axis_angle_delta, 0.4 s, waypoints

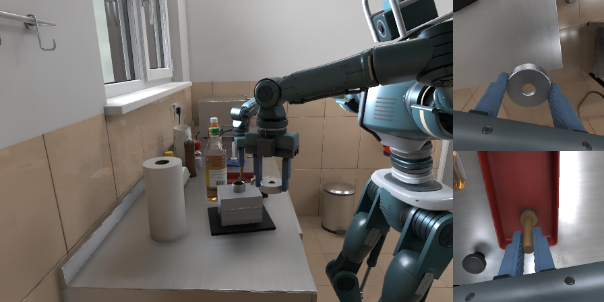R 489 -311 945, 0 -1 -100, -5 -100 1, 13. L 504 233 1077, -1 0 -100, -81 58 1, 53. Base. Camera 675 862 1346, -10 -95 -28, -99 11 -3

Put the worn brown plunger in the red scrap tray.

right position: 0.0 0.0 -0.2; gripper: 4.5
left position: 0.0 0.0 0.0; gripper: 4.4
base: 0.0 0.0 0.0
